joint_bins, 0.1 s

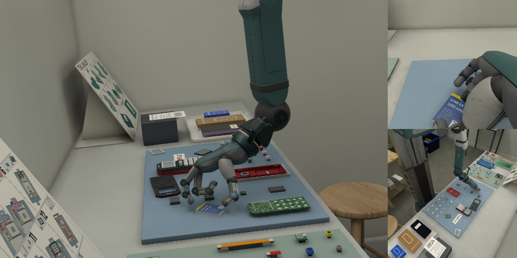R joints -24 100 83 -55 54, 523 250 832, 18 62 -77, 96 -28 0, 38, tips 15 11 113, 15 83 115, 6 43 74. Torso joints 951. Camera 462 1191 1249, 8 -96 -26, -99 -5 -9

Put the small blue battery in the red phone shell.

128 129 128 127 128 101 128 128 128 128 128 128 128 128 128 128
